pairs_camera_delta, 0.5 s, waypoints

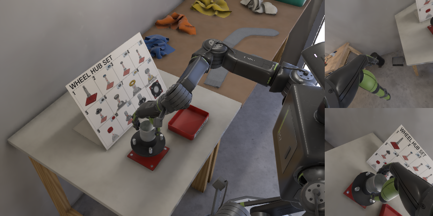R -53 76 1095, 0 69 73, -90 -32 30, 57, tips 15 11 124, 24 84 126, 6 83 125, -10 40 66, -22 39 59. L 28 332 741, 0 69 72, 99 11 -10, 96, tips 15 12 123, 21 -106 124, 4 -106 125, -13 -107 122, -28 -104 102. Base. Camera 989, 0 -69 -72

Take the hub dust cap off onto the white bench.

R: position x=+0 y=-1 z=+0 rotation rx=-0.1 ry=-0.5 rz=-0.3 grip=-22 thumb thumb_x=+3 thumb_y=+39 thumb_z=-10 index index_x=-1 index_y=-20 index_z=-3 middle middle_x=+0 middle_y=-20 middle_z=-5 ring ring_x=+0 ring_y=+0 ring_z=-3 little little_x=+1 little_y=+0 little_z=-3 | L: position x=+0 y=+0 z=+0 rotation rx=-0.2 ry=-0.1 rz=+0.2 | base forward=+0 left=+0 turn_left=+0.0
